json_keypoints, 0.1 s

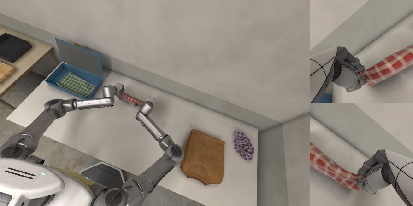R 751 -162 904, 5 0 -100, 100 -1 5, 0, tips 18 47 132, 25 61 135, 6 60 134, -11 57 131. L 757 91 904, 6 0 -100, -100 1 -6, 0, tips 18 -46 132, 25 -62 136, 7 -62 135, -11 -56 131. Base. Camera 200 -265 1982, 48 5 -87, 35 -93 14
{"right": {"points": [744.1, -162.6, 1023.9, 740.6, -162.1, 903.5, 760.5, -162.4, 904.6], "thumb": [18.2, 47.4, 132.2], "index": [24.7, 61.1, 135.3], "middle": [5.9, 59.6, 133.8], "ring": [-11.0, 56.8, 131.3]}, "left": {"points": [750.2, 91.8, 1023.8, 747.0, 91.6, 903.4, 767.2, 91.4, 904.6], "thumb": [17.9, -45.6, 132.4], "index": [25.1, -62.1, 135.6], "middle": [6.6, -62.1, 135.0], "ring": [-11.1, -55.9, 131.3]}, "base": [0.0, 0.0, 0.000]}

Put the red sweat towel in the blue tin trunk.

{"right": {"points": [749.1, -162.8, 1042.0, 745.6, -162.2, 921.6, 765.6, -162.5, 922.7], "thumb": [19.2, 63.4, 125.1], "index": [22.6, 48.2, 130.3], "middle": [5.8, 55.9, 131.9], "ring": [-11.0, 56.7, 131.3]}, "left": {"points": [754.0, 91.4, 1041.0, 750.9, 91.3, 920.6, 770.8, 91.0, 921.7], "thumb": [18.9, -61.4, 126.1], "index": [22.8, -48.4, 130.4], "middle": [6.3, -55.1, 132.0], "ring": [-11.1, -55.8, 131.3]}, "base": [0.1, 0.1, -0.001]}
